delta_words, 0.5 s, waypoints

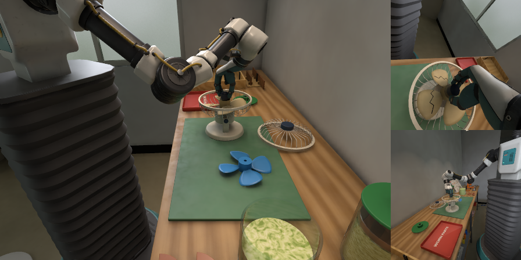R 99 311 824, 0 100 1, -65 0 76, 25, tips 13 26 124, 24 66 126, 6 66 125, -10 42 56, -22 42 51. Base. Camera 490, -3 49 87, 100 5 0

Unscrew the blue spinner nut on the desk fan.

R left 1 up 1 near 3 tipnear 1 cw 45 open 18t501492500i500511500m500509500r500498506l500498505 B500500501
